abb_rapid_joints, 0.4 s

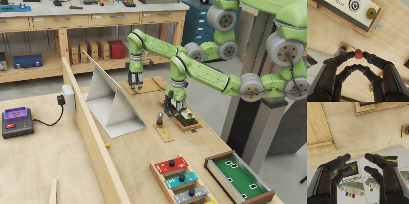R joints 12 -20 87 45 122 146 28, 479 -284 126, 0 0 -100, 14 99 0, 33, tips 18 -24 146, 18 24 147, -18 24 147, -18 -24 147. L joints -34 -33 96 45 52 -138 23, 398 -9 116, 1 0 -100, -45 89 0, 15, tips 18 17 147, 18 -14 146, -18 -6 146, -18 4 146. Torso joints 754. Base. Camera 955 866 837, -38 -75 -54, -91 41 8
T_ROB_R: MoveAbsJ [12.3,-20.3,87.2,44.6,121.7,145.7,27.6], vmax, fine, tool0;
T_ROB_R: g_MoveTo 32.8;
T_ROB_R: Set_thumb [18.4,-24.5,146.5];
T_ROB_R: Set_index [18.4,24.3,146.5];
T_ROB_R: Set_middle [-18.4,24.0,146.8];
T_ROB_R: Set_ring [-18.4,-24.2,147.0];
T_ROB_L: MoveAbsJ [-33.5,-33.2,96.3,45.2,51.8,-137.9,22.6], vmax, fine, tool0;
T_ROB_L: g_MoveTo 15.5;
T_ROB_L: Set_thumb [18.4,17.3,146.5];
T_ROB_L: Set_index [18.4,-14.2,146.2];
T_ROB_L: Set_middle [-18.4,-6.5,146.1];
T_ROB_L: Set_ring [-18.4,4.4,146.2];
Set_torso [754.2];
Set_base [0.0,0.0,0.0];

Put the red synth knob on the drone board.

T_ROB_R: MoveAbsJ [12.3,-20.2,87.1,44.7,121.8,145.6,27.6], vmax, fine, tool0;
T_ROB_R: g_MoveTo 32.7;
T_ROB_R: Set_thumb [18.4,-24.8,146.3];
T_ROB_R: Set_index [18.4,24.2,147.3];
T_ROB_R: Set_middle [-18.4,23.8,146.9];
T_ROB_R: Set_ring [-18.4,-23.4,147.1];
T_ROB_L: MoveAbsJ [-50.1,-37.7,96.4,49.2,52.5,-137.8,53.9], vmax, fine, tool0;
T_ROB_L: g_MoveTo 0.6;
T_ROB_L: Set_thumb [18.4,6.4,142.5];
T_ROB_L: Set_index [18.4,0.1,140.1];
T_ROB_L: Set_middle [-18.4,6.8,139.1];
T_ROB_L: Set_ring [-18.4,-10.1,139.2];
Set_base [0.1,0.1,0.0];
